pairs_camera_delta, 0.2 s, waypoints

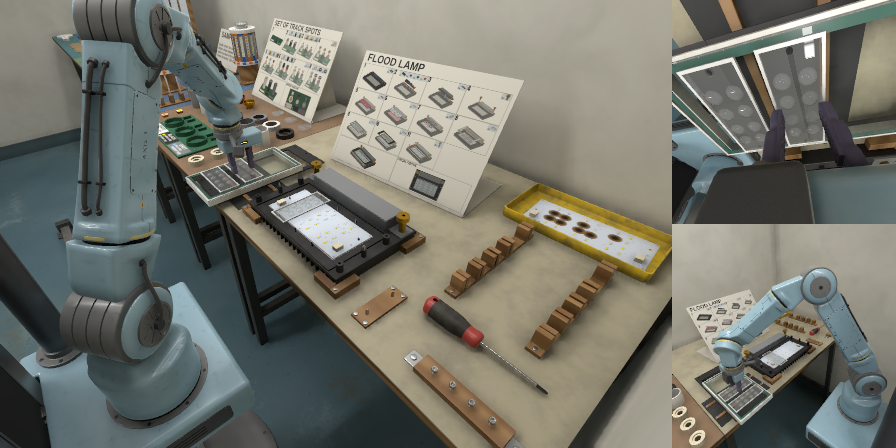R -254 -143 938, 3 79 61, 79 -39 47, 35. Base. Camera 499, -3 -79 -61

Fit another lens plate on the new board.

position x=+1 y=-9 z=-8 rotation rx=+0.0 ry=+0.4 rz=+0.3 grip=-34 | base forward=+0 left=+0 turn_left=+0.0
